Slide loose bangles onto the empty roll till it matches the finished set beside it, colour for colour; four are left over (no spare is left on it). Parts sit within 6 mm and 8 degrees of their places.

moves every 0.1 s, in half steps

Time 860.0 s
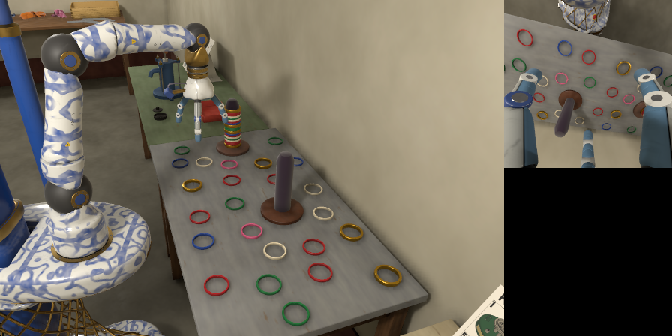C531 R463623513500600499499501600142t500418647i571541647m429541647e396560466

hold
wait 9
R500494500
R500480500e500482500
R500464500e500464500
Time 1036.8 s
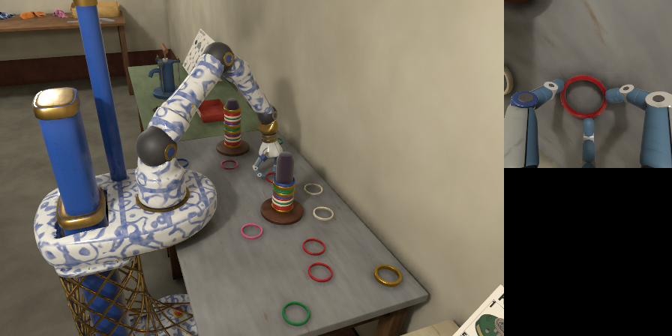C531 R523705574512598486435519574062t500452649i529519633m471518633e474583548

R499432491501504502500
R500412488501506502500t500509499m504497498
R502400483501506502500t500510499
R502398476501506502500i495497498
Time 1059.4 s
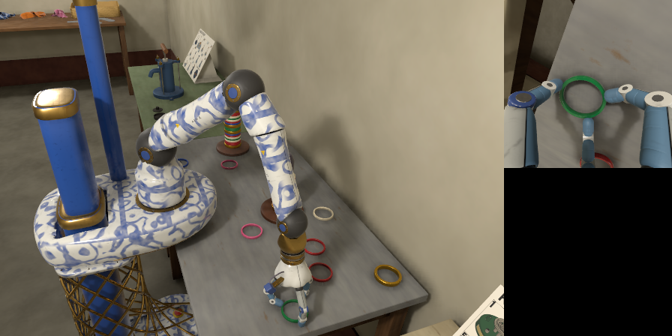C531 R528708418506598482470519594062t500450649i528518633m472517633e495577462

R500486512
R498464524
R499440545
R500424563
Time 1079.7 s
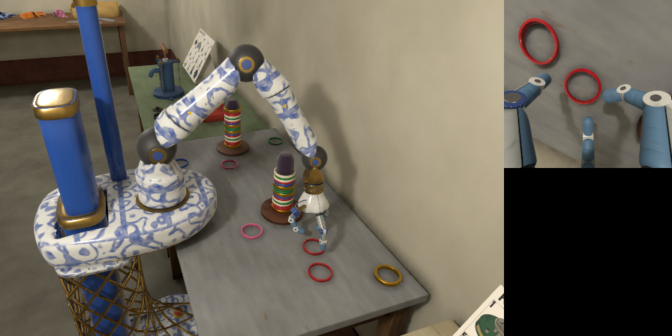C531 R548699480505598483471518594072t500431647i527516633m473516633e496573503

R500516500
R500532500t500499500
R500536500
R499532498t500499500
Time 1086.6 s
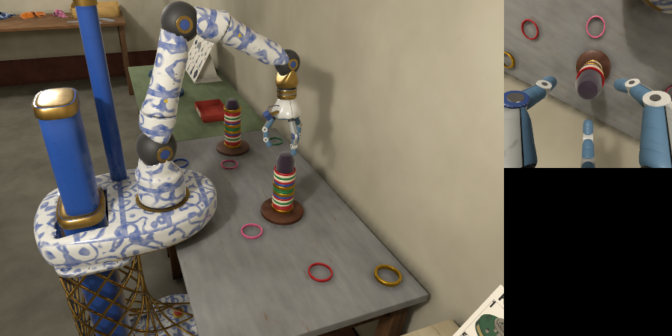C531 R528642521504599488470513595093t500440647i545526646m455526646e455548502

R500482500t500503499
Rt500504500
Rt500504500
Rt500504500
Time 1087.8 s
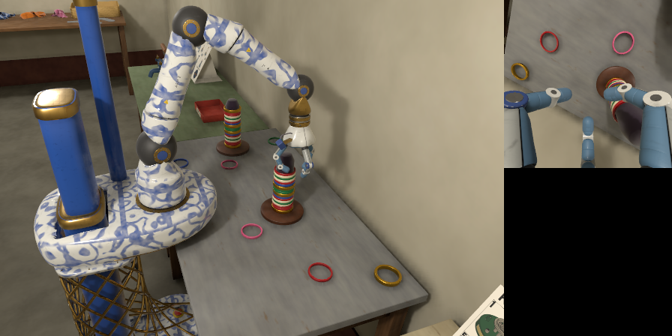C531 R536655494504599486467514593050t500466636i528516634m472516634e462550501

R527570412498496497500t500500499e554520496
R527574415498496497500t500502498
R525576416t500503498m501500499
R524580419497496499500t500502501i496498498m504498498
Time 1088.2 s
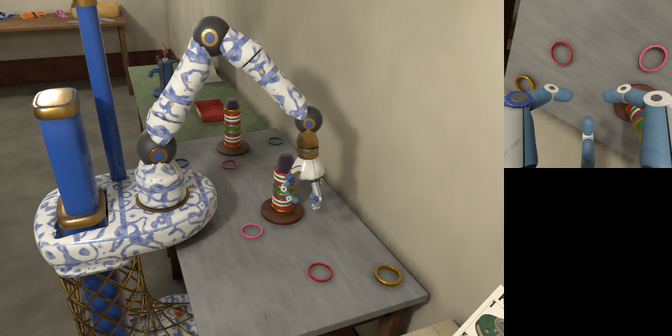C531 R541671476505599486465515592047t500468634i527516632m473516632e475556499

R525582420496496498500t500499501i501500500m499500500
R524584423496496498500t500500499i501501501
R522582427498496497500i502501501m498501501
R521580437498496497500t500501498
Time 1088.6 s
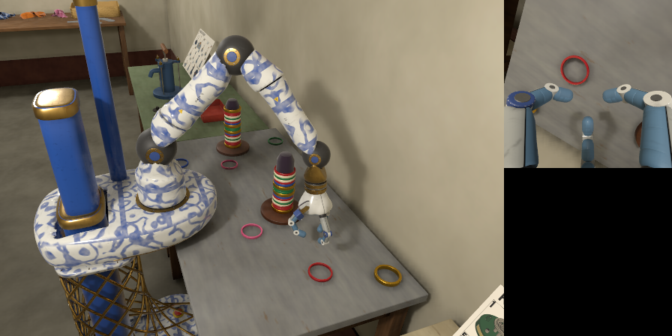C531 R546688460506599484462517591047t500468633i527516633m472516632e490565492

R517574446
R512558465499498498500
R506538483
R500518493
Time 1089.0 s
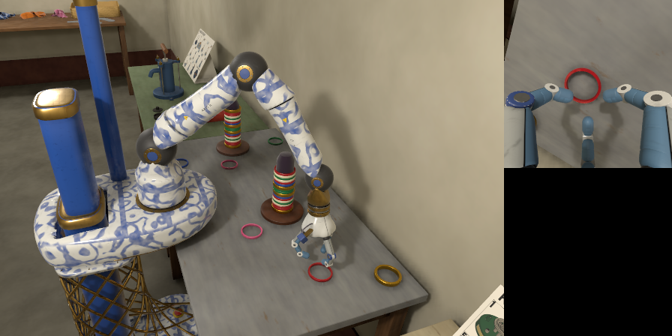C531 R548699453507598484461518590047t500468633i528516633m472516633e498574486

hold
hold
R501498502
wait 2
Rt500476509
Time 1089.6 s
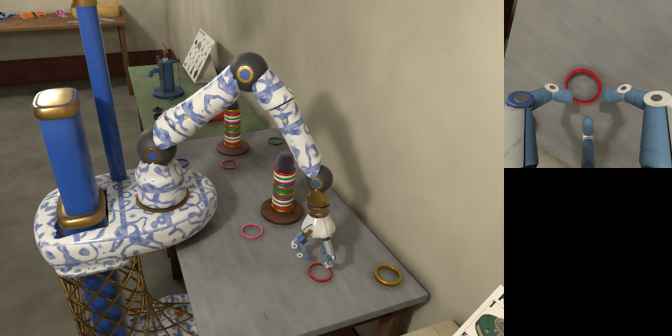C531 R548699453507598484461518590047t500468632i528516633m472516633e498574486

hold
R500500500t500478507
Rt500489504
hold
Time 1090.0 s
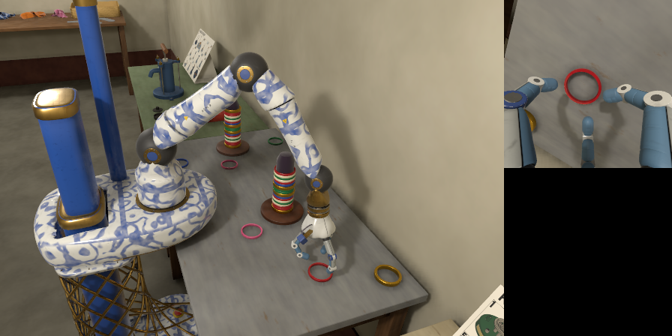C531 R548699453507598484461518590065t500441643i528516633m472516633e498574486

Rt500495502
Rt500494502
Rt500492502
hold
hold
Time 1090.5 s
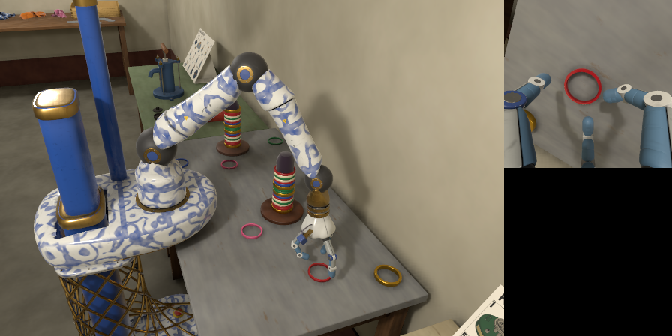C531 R548699453507598484461518590072t500431647i528516633m472516633e498574486

R500516500
R500532500
R500536500
R500532500t500499500
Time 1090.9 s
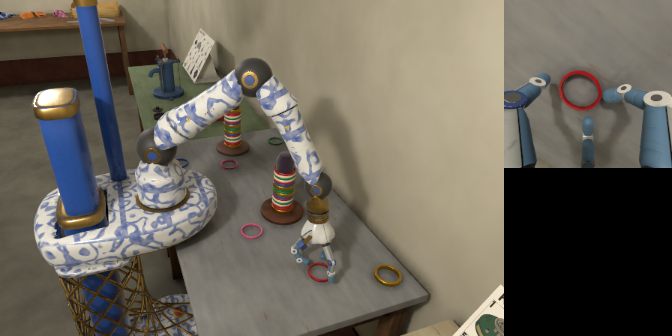C531 R548705453507598484461518590073t500430647i528516633m472516633e501577485

R500524500
R500516500
hold
hold
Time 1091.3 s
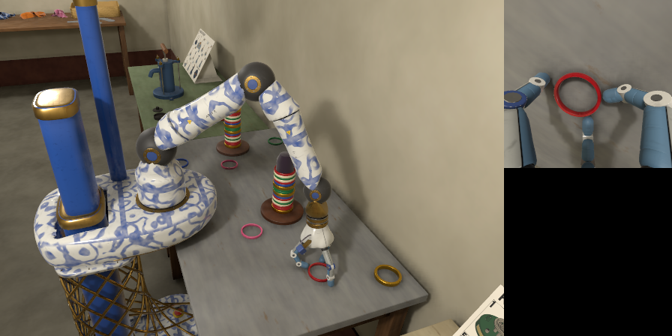C531 R548708453507598484461518590073t500429647i528516633m472516633e502579485

R500500500
hold
Rt500510501
Rt500517502
Rt500517502
Rt500516501
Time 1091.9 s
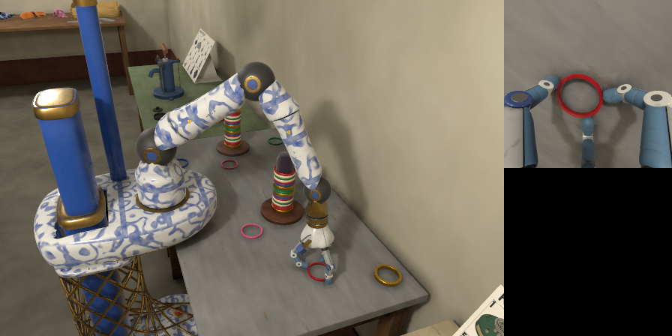C531 R548708453507598483461518590064t500444649i528516633m472516633e502579485

Rt500516500
Rt500516500
hold
Rt500511500i499499500m501499500
Ri498498499
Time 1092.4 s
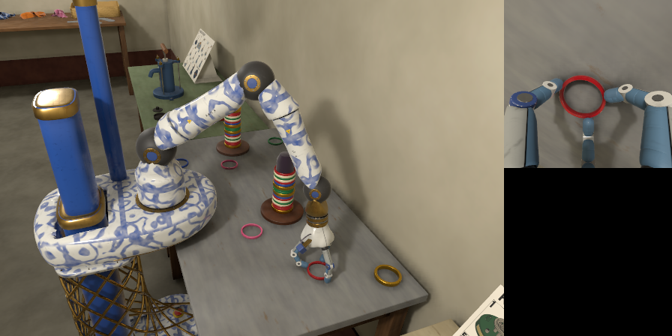C531 R549707453508598483461519590062t500449650i528517633m472517633e502579485

Rm502498499
Ri498499499
Rt500510499m502499499
hold
R497502502
R495484507
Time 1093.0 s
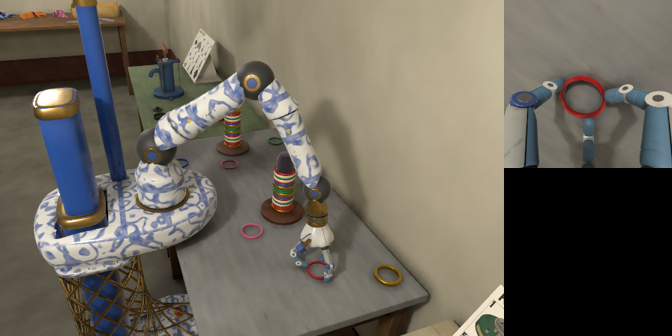C531 R548707453508598483461519590061t500451649i529518633m472518633e502579485

R495458515503498501500
R492426526503496501500t500508499e459450524
R487408538501494502500t500509499e446440534
R484400549501494502500t500511499e436436533
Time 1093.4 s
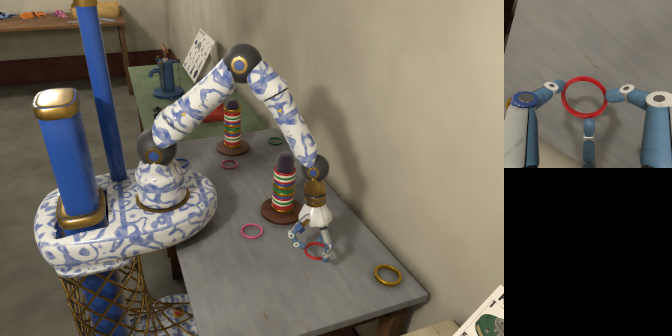C531 R546691460508598484458518589061t500453649i529519633m471519633e494570490

R485398553501494502500e431440529
R482400557501492502500m504497498e427446526
R480402561502492503500t500508499i496497498m505496498e425450523
R478406566502492503500
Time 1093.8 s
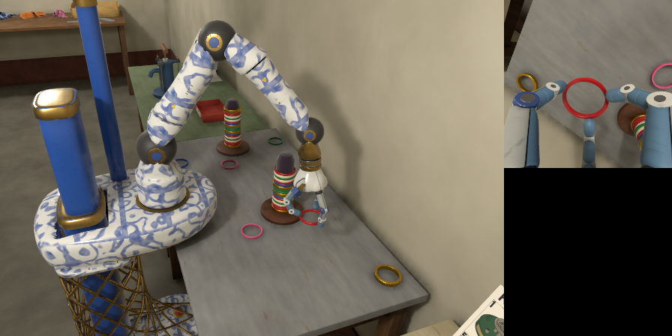C531 R542671472508599485453517587062t500455649i530519633m470520633e479558495

R479410570501494502500
R477414576501494502500
R475420580502492503500
R472428586504492502500
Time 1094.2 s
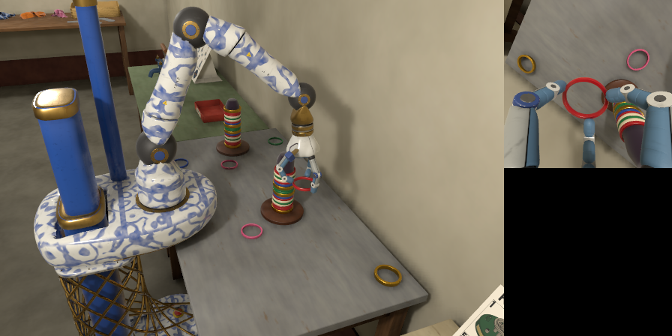C531 R538653488508599487449516584062t500455649i530519633m470520633e464550497

R471436593503494501500
R470448599501494502500
R469462602502492503500
R470482599502492503500
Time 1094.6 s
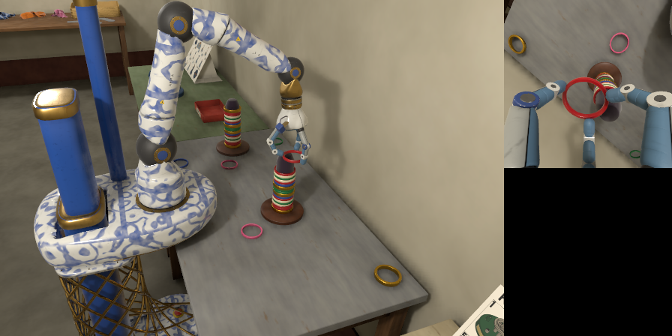C531 R531643508508599488445515582062t500455649i530519633m470520633e454547498

R472496591501494502500
R478504566
R487508540
R495506519
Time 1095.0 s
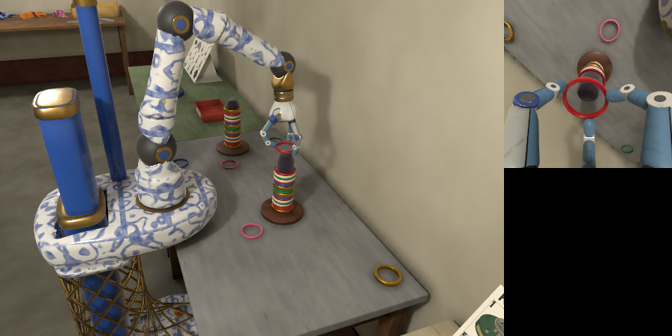C531 R527644521508599488443515581062t500455649i530519633m470520633e453548500

hold
hold
hold
hold
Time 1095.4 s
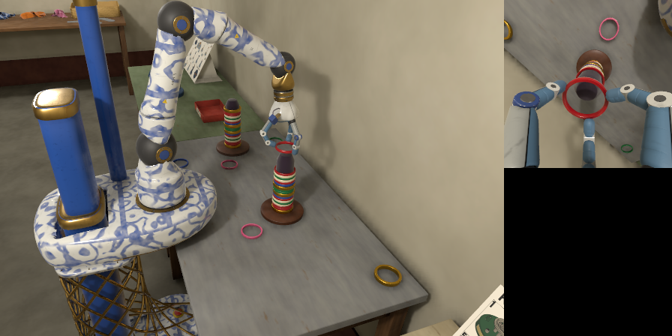C531 R527644521508599488443514581062t500455649i530519633m470520633e454548501

R501516497503500501500
R500534496
R502544496502500499500
R502544499502500499500
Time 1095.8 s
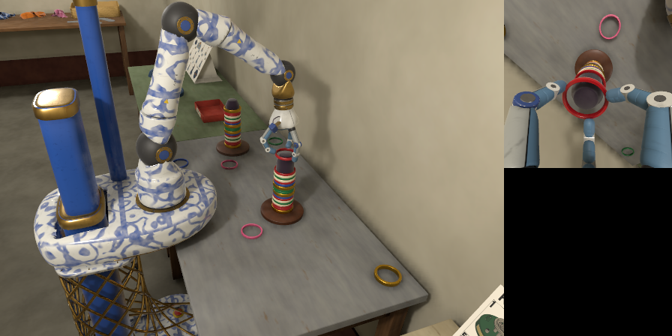C531 R527652521508599490443513581062t500455649i530519633m470520633e456548502

R500546500
R500548500
R500542500
R500530500
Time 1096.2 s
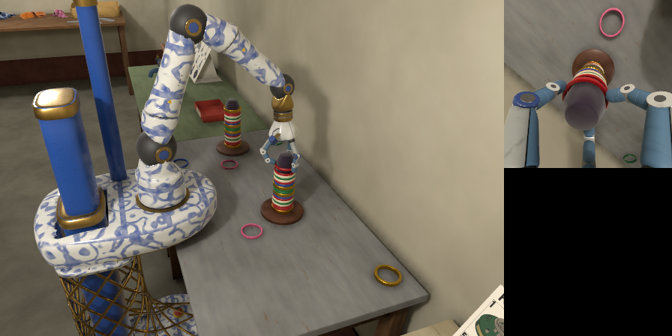C531 R527661521508599490443513581062t500455649i530519633m470520633e460550504

R499516498
hold
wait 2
R500498500t500504500i498498499m503498499
R500496500t500499500i499500500m501500500
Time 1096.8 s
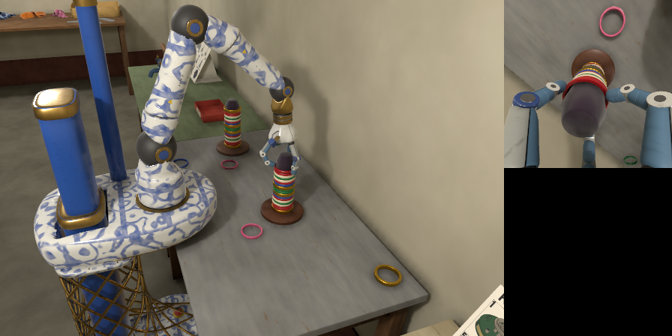C531 R527662520508599490443513581062t500455649i530519633m470520633e461550505

R500494500i501501501m499501501
R500490500t500499500i502501502m498501502
R500480500t500498500i503501503m497501503
R500470500t500493500i505502507m495502507
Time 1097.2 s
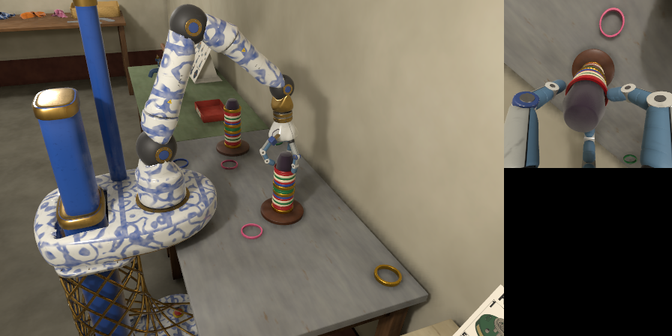C531 R527660520508599490443513581066t500453650i532520635m468521635e460550504

R500452500t500488498i508503511m492503511
R500438500t500489498i511505509m489505509
R500434500t500493498i509504505m491503505
R497440499i505502502
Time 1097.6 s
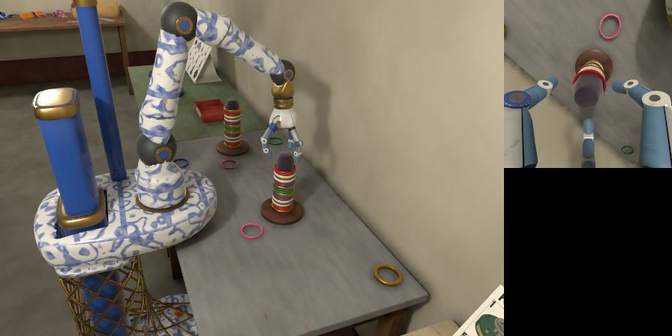C531 R527648521509599490443513581091t500441648i543525646m457526646e455548501

R500454500t500500499m498500500
R500468500t500502499
R500484500t500503500
Rt500503500
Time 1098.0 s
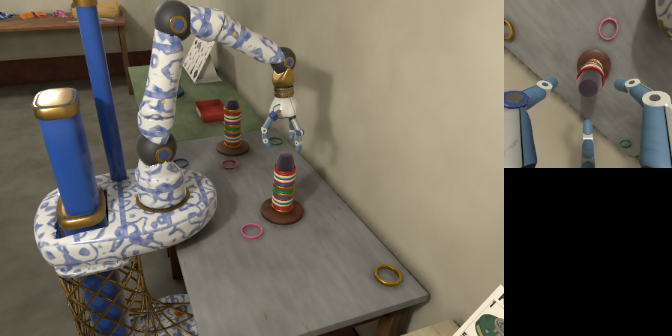C531 R527641520508599490443513581092t500442647i545526647m455526646e452547499

Rt500504500
Rt500504500
R502500496i498499500m503499500
R520504479500498500500t500507500i493496500m508496500
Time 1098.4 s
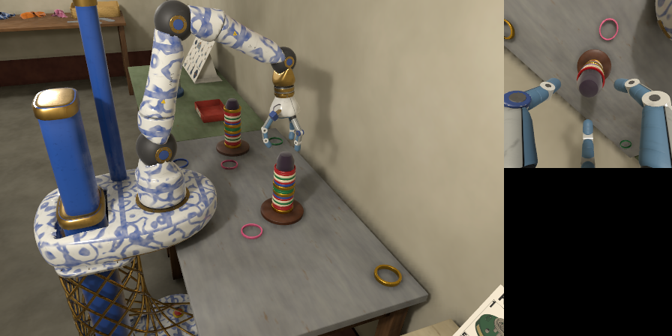C531 R528641520508599490443513581087t500447647i545526647m456525646e452547499

R539508459t500511498i490494496m511494495
R557518439500496500500t500512496i490494493m510494492
R569528427499494498500t500511492i490494489m510494488
R573538423499494498500t500511489i496498494m504498494e559520510
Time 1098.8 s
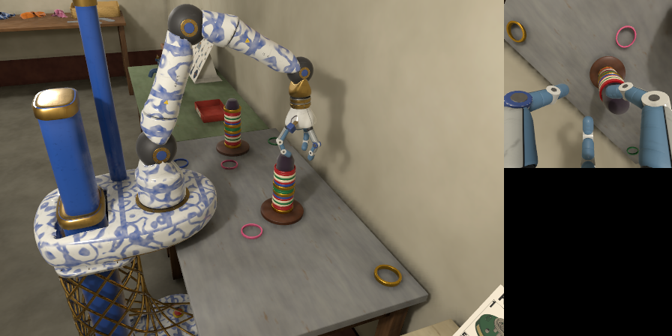C531 R540645507508599490440513579056t500462640i531518638m470517636e460549500

R571542424499494498500t500506493i496498494m503498494
R571546424498494497500t500502497i497498496
R569550425498494497500
R569554427498494497500t500501498
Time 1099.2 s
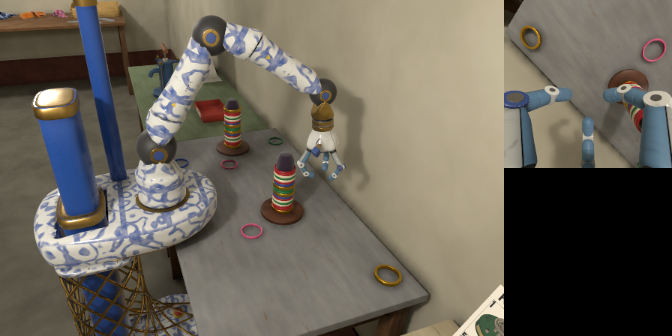C531 R555655491509599490437513576049t500466635i528516633m472516632e475556500

R567556428498494497500t500502498m501500500
R567558428498494497500t500502502i496498498m505497499
R567560428498494497500t500499502i500500499m500500501
R565564432498494497500t500500499i500500499m501500500
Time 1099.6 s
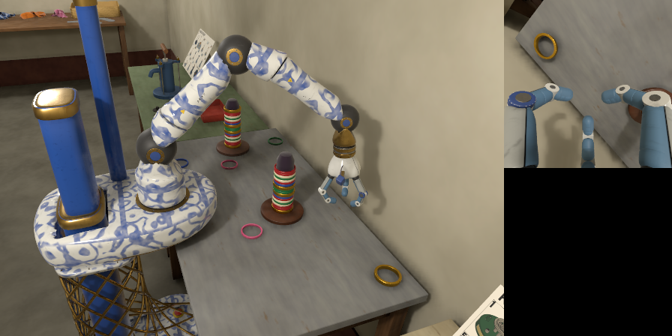C531 R567666478510599489434515574045t500467636i526515632m474515632e490566495

R565564432498494497500t500501497i502501501m498501501
R563566433498494497500m499501500
R563568433498494497500
R562570436498494497500m499500500
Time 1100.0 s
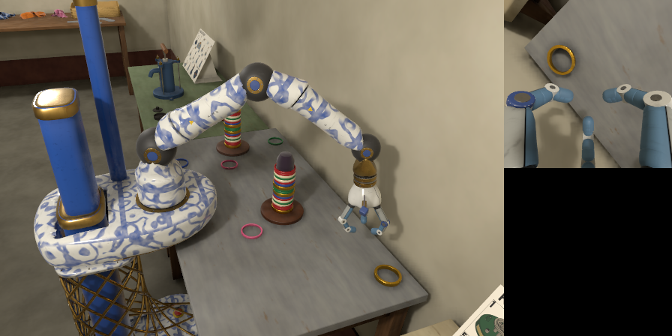C531 R582682462511599489430516570047t500468633i527516633m473516633e503580487

R559570438498494497500e550588466
R553570444498494497500
R544564453498494497500
R531550470
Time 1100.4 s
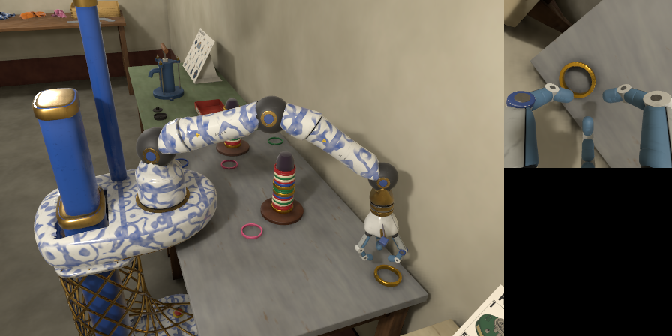C531 R592696450512599488428517567047t500468633i528516633m472516633e513599479

R518534483
R509516495
hold
hold
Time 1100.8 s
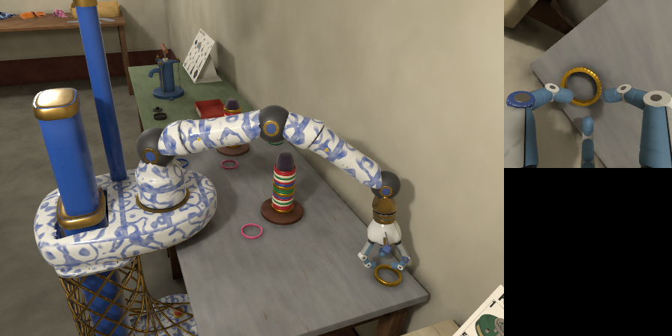C531 R594699449513598488428518567047t500468633i528516633m472516633e514605477

hold
hold
Rt500491505
Rt500477510
Rt500478509
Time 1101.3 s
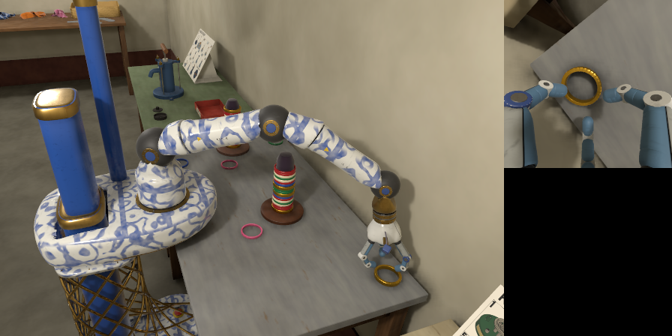C531 R594699449513598488428518567058t500453641i528516633m472516633e514605478

Rt500479506
Rt500483504
Rt500487503
Rt500489502
Rt500492501
Rt500495500
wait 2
Rt500499500
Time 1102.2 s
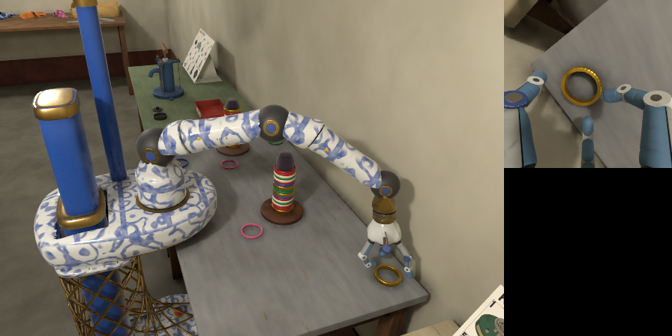C531 R594699449513598488428518567076t500425647i528516633m472516633e514605478

R500502500t500496500
R498516501
R498530501t500497499
R498536501
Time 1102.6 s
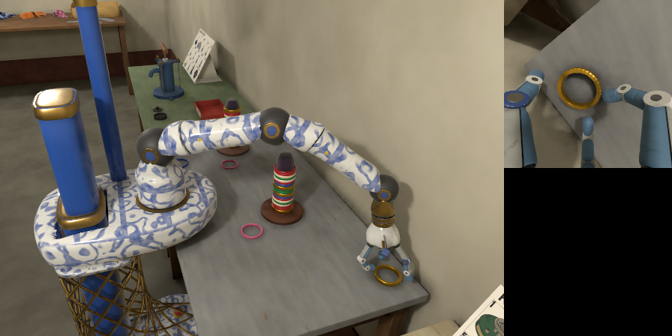C531 R594704449513598488428518567079t500421646i528516633m472516633e515606477

R499534498
R500524500
R500516500
R500508500
